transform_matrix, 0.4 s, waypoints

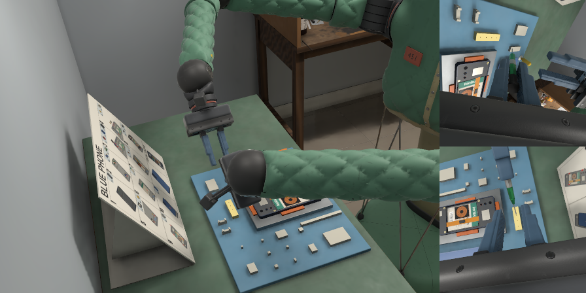R 853 -35 156, 18 68 -71, 97 -26 0, 24. L 874 43 142, -19 -68 -70, -11 -70 71, 12. Camera 1264 716 829, -39 -70 -60, -83 55 -10
right matrix: 0.185 0.965 0.184 0.853 0.685 -0.261 0.681 -0.035 0.705 0.000 -0.709 0.156; gripper: 0.024
left matrix: 0.975 -0.114 -0.191 0.874 -0.215 -0.697 -0.684 0.043 -0.055 0.708 -0.704 0.142; gripper: 0.012

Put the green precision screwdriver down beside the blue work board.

right matrix: 0.181 0.965 0.188 0.857 0.684 -0.261 0.681 -0.025 0.706 0.006 -0.708 0.148; gripper: 0.021
left matrix: 0.976 -0.098 -0.192 0.874 -0.205 -0.695 -0.689 0.043 -0.066 0.712 -0.699 0.141; gripper: 0.000
